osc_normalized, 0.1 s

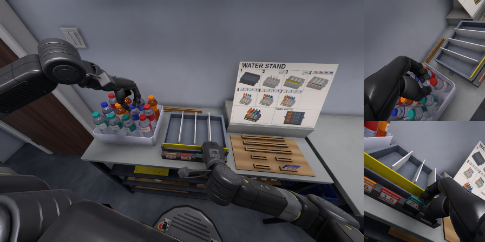R 360 24 90, 28 11 -95, 93 20 29, 0, tips 15 40 124, 24 54 125, 6 54 125, -10 43 56, -22 42 51. L 370 323 281, 0 0 -100, -98 20 0, 15, tips 15 -32 125, 24 -62 125, 7 -62 126, -10 -40 66, -21 -39 59. Base. Head 19 45. Camera 93 28 586, 63 23 -74, 32 -95 -2

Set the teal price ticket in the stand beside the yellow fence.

[0.004, 0.002, -0.008, 0.025, 0.009, -0.021, 1.00, 0.000, 0.000, 0.000, 0.000, 0.000, 0.000, 0.000, 0.000, 0.000, 0.000, 0.000, 0.000, 0.000, 0.000, 0.000, 0.000, 0.000, 0.000, 0.000, 0.000, 0.000, 0.70, 0.000, 0.000, 0.000, 0.000, 0.000, 0.000, 0.000, 0.000, 0.000, 0.000, 0.000, 0.000, 0.000, 0.000, 0.000, 0.000, 0.000, 0.000, 0.000, 0.000]
